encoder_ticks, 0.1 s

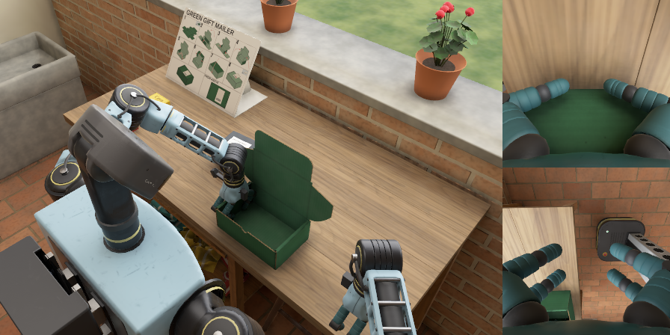R joints 113 90 -106 133 -85 96 43, 339 -324 182, -1 -1 -100, -100 0 1, 52, tips 19 -34 117, 19 34 117, -19 34 117, -19 -34 117. L joints 97 37 -125 96 -88 61 59, 474 186 8, 0 3 -100, 100 2 0, 34, tips 19 25 110, 19 -25 110, -19 -25 109, -19 25 110. Torso joints 701. Base. Camera -128 -483 1045, 52 51 -69, 70 -71 0
3337,3067,840,3561,1081,3137,2542,52,19,-34,117,19,34,117,-19,34,117,-19,-34,117,3155,2470,628,3145,1042,2737,2715,34,19,25,110,19,-25,110,-19,-25,109,-19,25,110,701,0,0,2048

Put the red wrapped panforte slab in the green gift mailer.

3337,3069,840,3563,1081,3137,2543,51,19,-34,117,19,35,117,-19,34,117,-19,-35,118,3193,2501,649,3179,1070,2764,2703,34,19,25,110,19,-25,110,-19,-26,110,-19,24,110,702,0,0,2048
